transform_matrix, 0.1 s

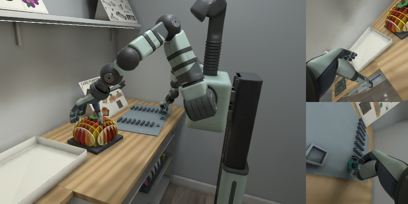R 347 -538 29, -12 -25 -96, 89 -46 0, 7, tips 13 26 105, 13 53 106, 5 37 63, -8 34 56. L 439 350 298, 0 0 -100, -100 0 0, 81, tips 13 10 103, 18 -89 104, 3 -89 105, -11 -90 102. Base. Camera 50 965 607, 24 -92 -31, -96 -27 4
right matrix: 0.443 0.888 -0.123 0.347 0.853 -0.460 -0.248 -0.538 -0.277 0.004 -0.961 0.029; gripper: 0.007; thumb: 0.013 0.026 0.105; index: 0.013 0.053 0.106; middle: 0.005 0.037 0.063; ring: -0.008 0.034 0.056
left matrix: 0.000 -1.000 -0.002 0.439 -1.000 0.000 0.000 0.350 0.000 0.002 -1.000 0.298; gripper: 0.081; thumb: 0.013 0.010 0.103; index: 0.018 -0.089 0.104; middle: 0.003 -0.089 0.105; ring: -0.011 -0.090 0.102
base: 0.000 0.000 0.000

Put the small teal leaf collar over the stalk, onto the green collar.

right matrix: 0.443 0.888 -0.124 0.345 0.853 -0.460 -0.248 -0.540 -0.277 0.004 -0.961 0.024; thumb: 0.013 0.025 0.105; index: 0.013 0.053 0.105
